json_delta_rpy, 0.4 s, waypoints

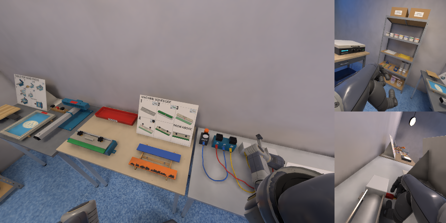R 286 -725 29, 15 -43 -89, -62 -74 26, 13, tips 17 27 106, 17 66 108, 6 43 74, -10 40 66, -22 39 59. L 237 604 341, 77 31 -56, 20 -95 -25, 15, tips 17 -26 106, 17 -68 107, 6 -44 74, -10 -40 66, -21 -39 59. Base. Camera 109 -18 752, 72 -19 -66, -25 -97 0

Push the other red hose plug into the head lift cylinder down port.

{"right": {"position": {"x": -5.5, "y": 10.9, "z": 40.1}, "thumb": {"thumb_x": -0.5, "thumb_y": -0.5, "thumb_z": 0.9}, "index": {"index_x": 0.0, "index_y": -0.3, "index_z": 0.0}, "middle": {"middle_x": 0.0, "middle_y": 0.2, "middle_z": 0.1}, "little": {"little_x": 0.3, "little_y": 0.0, "little_z": 0.0}}, "left": {"position": {"x": 0.0, "y": 0.3, "z": -0.2}, "index": {"index_x": -0.1, "index_y": 0.6, "index_z": -0.5}, "middle": {"middle_x": 0.0, "middle_y": -0.1, "middle_z": -0.6}, "ring": {"ring_x": 0.0, "ring_y": 0.0, "ring_z": 0.1}, "little": {"little_x": -0.7, "little_y": 0.1, "little_z": 0.0}}, "base": {"forward": 0.0, "left": 0.1, "turn_left": 0.0}}
